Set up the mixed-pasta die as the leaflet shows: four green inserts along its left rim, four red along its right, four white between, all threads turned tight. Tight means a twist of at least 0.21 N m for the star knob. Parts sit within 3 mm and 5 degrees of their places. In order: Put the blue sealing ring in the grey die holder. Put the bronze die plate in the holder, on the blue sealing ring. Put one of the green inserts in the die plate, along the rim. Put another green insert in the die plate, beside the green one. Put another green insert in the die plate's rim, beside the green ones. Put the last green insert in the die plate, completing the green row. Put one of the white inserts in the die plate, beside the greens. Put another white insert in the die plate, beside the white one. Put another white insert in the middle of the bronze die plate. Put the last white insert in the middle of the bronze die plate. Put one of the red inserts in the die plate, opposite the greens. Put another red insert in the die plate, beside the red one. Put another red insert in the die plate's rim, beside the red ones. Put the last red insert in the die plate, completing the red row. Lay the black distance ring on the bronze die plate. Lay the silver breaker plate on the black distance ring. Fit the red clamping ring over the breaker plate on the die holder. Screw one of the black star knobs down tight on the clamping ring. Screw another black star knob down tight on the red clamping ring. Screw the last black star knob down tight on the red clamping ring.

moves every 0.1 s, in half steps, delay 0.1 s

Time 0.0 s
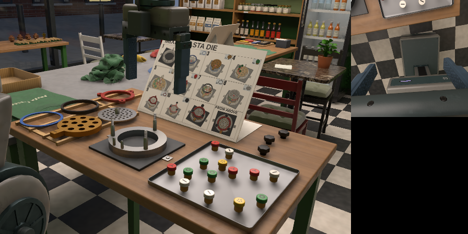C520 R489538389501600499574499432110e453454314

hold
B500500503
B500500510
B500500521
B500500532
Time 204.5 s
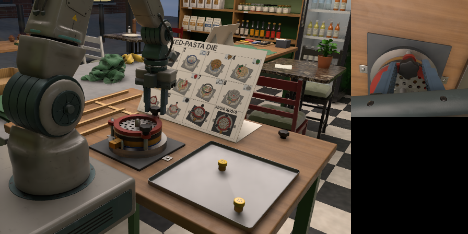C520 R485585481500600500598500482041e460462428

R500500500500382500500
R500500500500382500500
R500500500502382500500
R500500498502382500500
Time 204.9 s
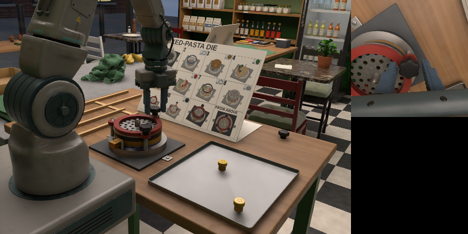C520 R485585482500600500576500565041e464462426

R500500498500382500500
R498500500500384500500
R500500500500404500500
R500498500500428500500
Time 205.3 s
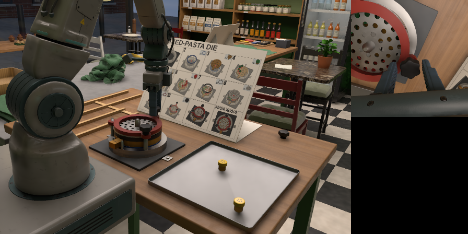C520 R485585481500600500499500600041e469463423

R500498500500452500500
R500500500502470500460
R500500500502486500500
hold
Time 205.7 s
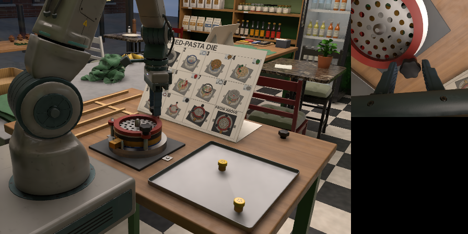C520 R485585482500600500467500594028e470463422

hold
R500500498498508500500
R500500498498550500500
R500500498500596500500
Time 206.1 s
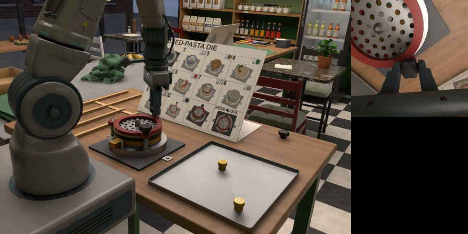C520 R485585482500600500473500596028e469463423

R500500498498616500500
R500500498498618502500
R500500498498620502500
R500500498498620502500
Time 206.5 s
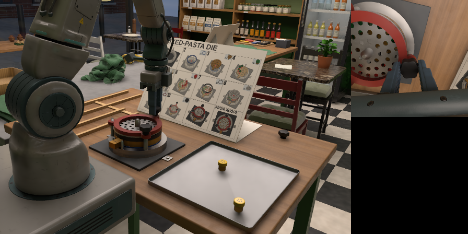C520 R485585482501600500555499584028e464462425

R500500498498618502500
R500500498498618502500
R502500498500620502500
R502500498500620502500
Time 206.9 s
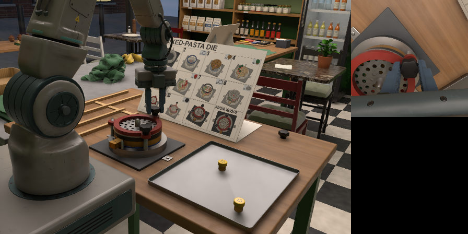C520 R485585482501600500600499509028e460462428

R502500498500620502500
R502500498500618502500
R502500498500618502500
R502500498500620502500
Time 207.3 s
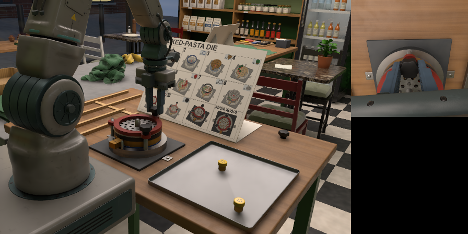C520 R485585482501600500570499428028e456462430

R502500498500620502500
R502500498500620500500
R502500498502620500500
R504500498502618500500
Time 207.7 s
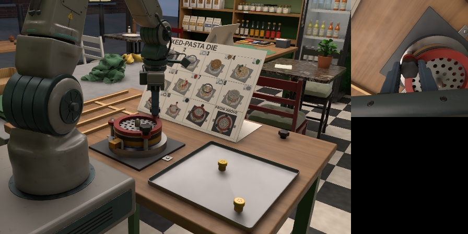C520 R485585482500600500487500401028e452462432

R504500498500618500500
R504500498500620500500
R504500498502620500500
R504500498500616500500
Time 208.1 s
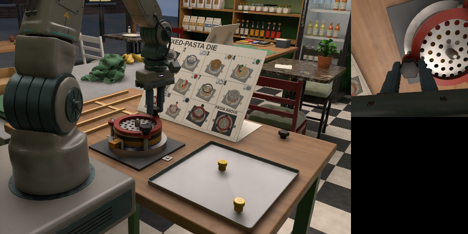C520 R485585482500600500414500448028e447463435

R504500498500602500500
R504500498500584498500
R504500498500548498500
R504500498500516500500
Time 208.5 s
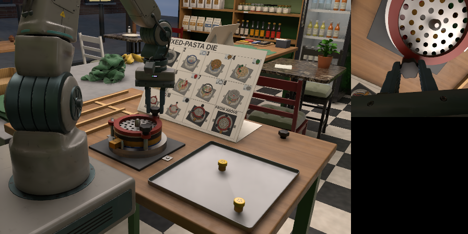C520 R485585482500600500401500515028e444463437

hold
hold
R504500498500500498513
hold
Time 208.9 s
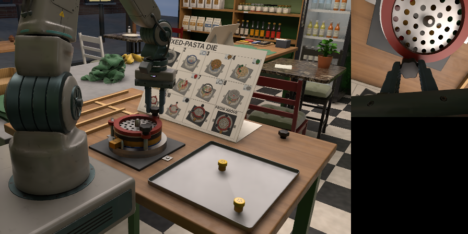C520 R485585482500600500402500519028e444464437

R500500498500498500500
hold
R500500500500492500500
R500500500500450500500
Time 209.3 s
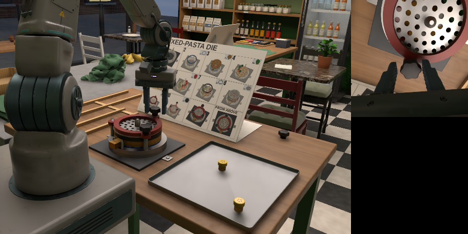C520 R485585481500600500402500518041e444463437

R500500500500406500500
R500500500500386500500
R500500500500382500500
R500500500500382500500
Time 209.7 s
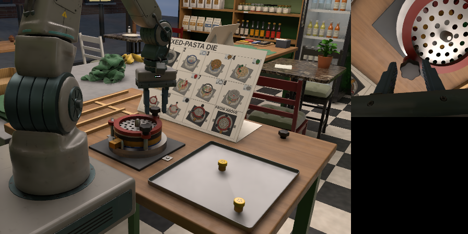C520 R485585481500600500413500451041e449463434

R500500500500382500500
R500500500500382500500
R500500500500382500500
R500500500500382500500
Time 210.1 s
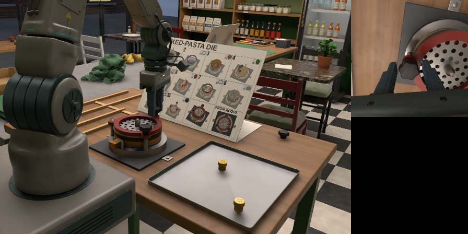C520 R485585481500600500483500401041e453462432

R500500500500380500500
R500498500500382500500
R500498500500382500500
R500500500500382500500
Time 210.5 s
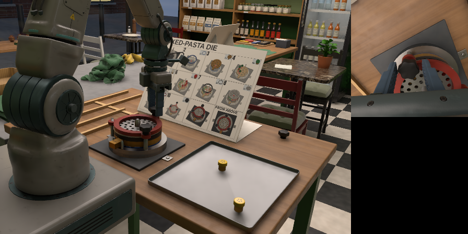C520 R485585481500600500566500425041e457462429

R500500500500382500500
R500500500500382500500
R500500500500382500500
R500500500500382500500
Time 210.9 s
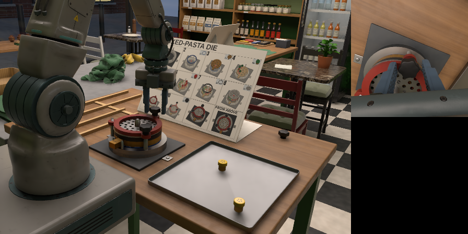C520 R485585481500600500600500505041e461462427

R500500500502382500500
R500500498502382500500
R500500498500382500500e514502492
R500500500500382500500
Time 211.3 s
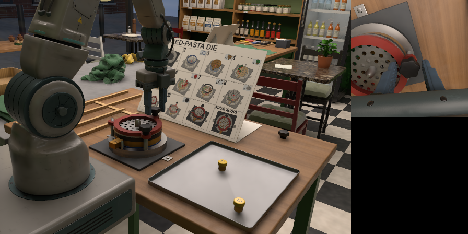C520 R485585481500600500559500581041e465463425

R498500502502384500500
R500500500502404500500
R500500498500428500500
R500500500500452500500
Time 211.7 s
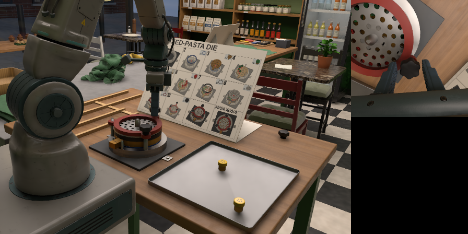C520 R485585481500600500485500599041e469463423

R500500500502470500460
R500500500502486500500
hold
hold
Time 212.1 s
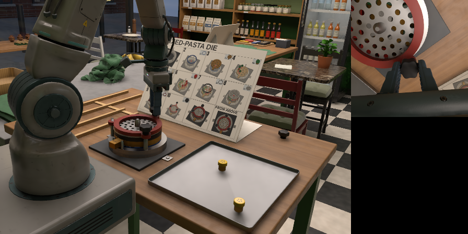C520 R485585482500600500466500594028e470463423

R500500498498508500500
R500500498498550500500
R500500498498596500500
R500500498498616500500
